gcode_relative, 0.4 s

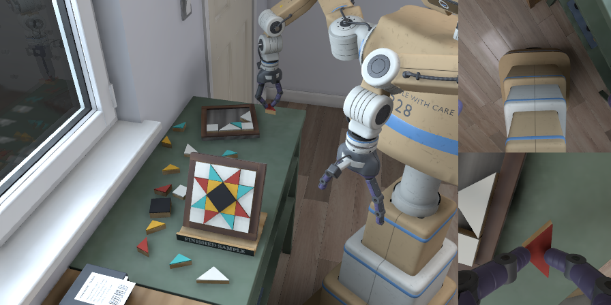R -22 -608 909, 0 0 -100, -94 35 0, 12, tips 0 -12 146, 0 16 147. L 346 -10 1073, 0 0 -100, 0 -100 0, 126, tips 0 75 146, 0 -74 147. Base. Camera 985 342 1730, -52 -61 -60, -75 66 -3

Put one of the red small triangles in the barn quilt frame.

T1 G91 G1 X72.6 Y-42.9 Z-5.4 A-0.2 B0.1 C22.5 S0.0
T2 G91 G1 X0.7 Y-0.8 Z-0.2
